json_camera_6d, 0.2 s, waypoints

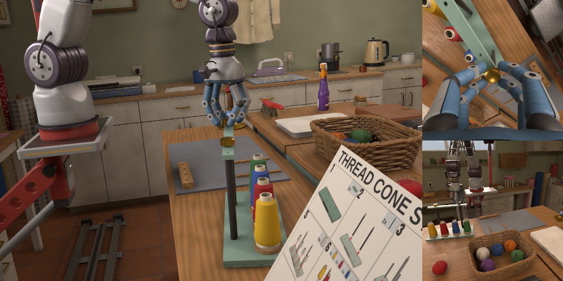R 40 -53 952, 9 96 26, -84 -7 54, 19, tips 18 -18 147, 18 17 147, -18 18 147, -18 -18 147. Base. Camera 458, -8 -96 -27
{"arm": {"position": [0.040, -0.053, 0.952], "rotation": [-0.536, 0.271, -0.800, -0.840, -0.070, 0.539], "gripper": 0.019, "thumb": [0.018, -0.018, 0.147], "index": [0.018, 0.017, 0.147], "middle": [-0.018, 0.018, 0.147], "ring": [-0.018, -0.018, 0.147]}, "base": [0.000, 0.000, 0.000]}

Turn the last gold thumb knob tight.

{"arm": {"position": [0.040, -0.053, 0.952], "rotation": [-0.558, 0.269, -0.785, -0.825, -0.077, 0.559], "gripper": 0.014, "thumb": [0.018, -0.015, 0.147], "index": [0.018, 0.014, 0.147], "middle": [-0.018, 0.014, 0.147], "ring": [-0.018, -0.013, 0.147]}, "base": [0.000, 0.000, 0.000]}
